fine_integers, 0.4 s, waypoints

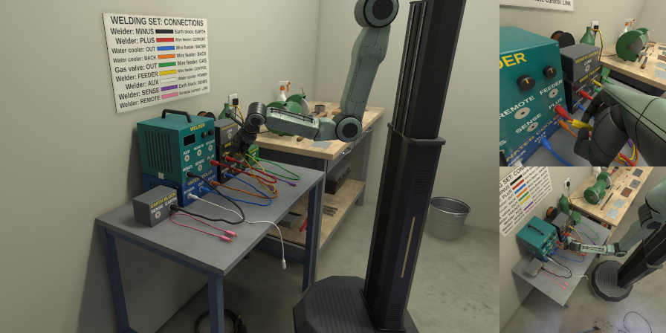R 589 -76 992, 48 7 -87, -12 -98 -15, 1, tips 21 41 127, 25 68 130, 8 54 76, -14 52 67. Base. Camera 450 1273 1480, 4 -93 -37, -100 -4 0
58911,-7557,99174,-29257,2281,-7484,85,2087,4097,12708,2451,6821,13008,804,5364,7568,-1357,5191,6740,0,0,0

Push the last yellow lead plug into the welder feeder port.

62591,-10935,99974,-28887,7379,-7824,0,2573,6269,11528,2932,4716,11638,803,5366,7559,-1356,5200,6743,-1,0,1
